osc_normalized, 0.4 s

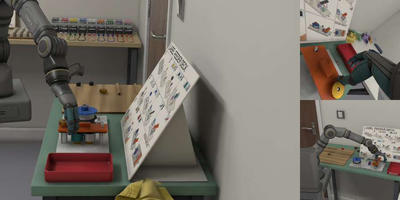R 215 -526 77, 0 0 -100, 9 -100 0, 45, tips 21 11 104, 20 69 105, 5 69 106. Base. Camera -42 -1750 541, 35 89 -29, 93 -35 5

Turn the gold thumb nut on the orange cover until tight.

[0.022, 0.173, 0.001, 0.000, 0.000, 0.000, -0.08, -0.030, -0.002, 0.004, 0.000, 0.000, 0.000, 0.000, 0.000, 0.000, -0.001, -0.002, -0.001]
